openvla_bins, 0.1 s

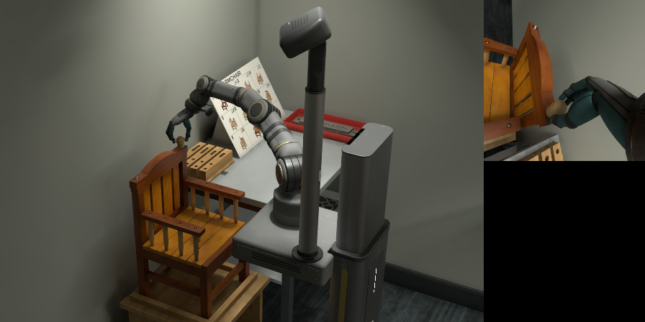R -219 -77 2796, 0 88 48, -97 11 -20, 31, tips 13 17 105, 18 61 106, 3 60 106. Base. Camera 1782, 0 -88 -47

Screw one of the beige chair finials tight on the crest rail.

128 128 128 128 128 128 83 128 131 128 128 126 128 128 126 128 128 128 128
